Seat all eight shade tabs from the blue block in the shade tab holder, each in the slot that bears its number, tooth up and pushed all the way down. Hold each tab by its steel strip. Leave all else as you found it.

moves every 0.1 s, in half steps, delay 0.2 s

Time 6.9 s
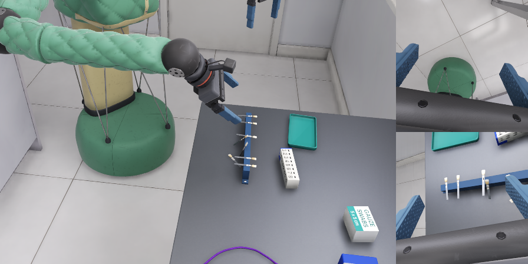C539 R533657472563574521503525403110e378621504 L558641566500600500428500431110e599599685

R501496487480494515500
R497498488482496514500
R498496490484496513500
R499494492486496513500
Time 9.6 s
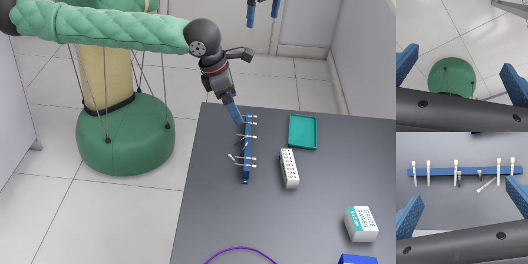C539 R532657466544590503508500400110e387610504 L558641566500600500428500431110e599599685

R501506508503504523460
R507512517503506532460
R511516521503508538460 L502498504
R515520529502508540460
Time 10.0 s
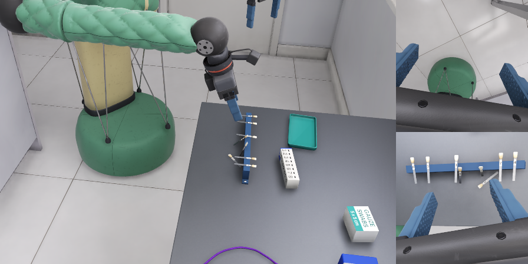C539 R532659467531595504505503400053e394607505 L558641566500600500428500431110e599599685

R516524532502508540500
R518528536500506541500
R521530539500506539500
R523530542500508539500 L499496503
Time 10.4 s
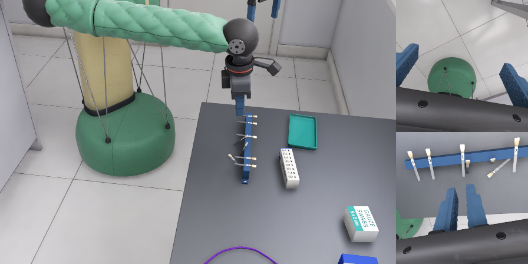C539 R536665473503600506498506400013e413604508 L558641566500600500427500431110e599599685

R522530541500508539500
R520530537498508540500
R519532533498506540500
R517530530496506541500
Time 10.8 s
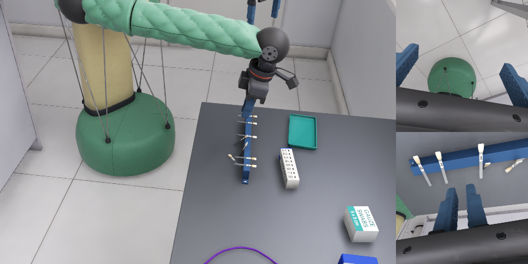C539 R541672481475597507491505401013e433605515 L558641566500600500428500431110e599599685

R513528525495506539500
R508520518496506532500e613528565
R502514510498504525500e593522560
R500504504496502517500e573522549
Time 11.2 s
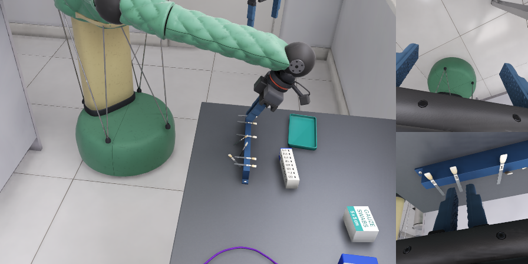C539 R544678486450586507486500401013e453608525 L558641566500600500428500431110e599599685

hold
R496498500499500503500
R496498500
hold
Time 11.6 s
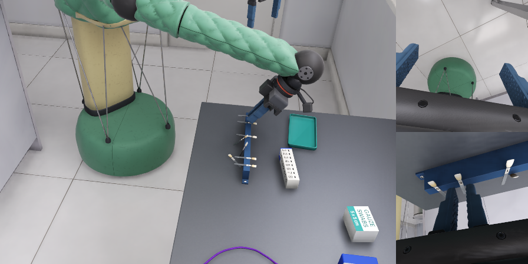C539 R545679486443582507485497401013e459608528 L558641566500600500428500431110e599599685

R496498502
hold
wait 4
R496502502
R494506501
